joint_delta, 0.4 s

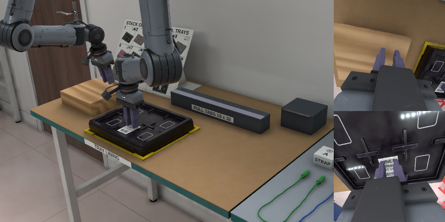R joints -10 17 -67 97 12 -77 57, 133 1 48, 0 0 -100, -1 -100 0, 23. L joints -33 -2 14 113 -24 -68 11, 268 299 102, 21 0 -98, 0 -100 0, 24. Torso joints 652. Base. Camera -727 -1087 732, 62 66 -42, 70 -71 -7

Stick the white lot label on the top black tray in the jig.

R498490509477494516497500 L500499502500498500500500
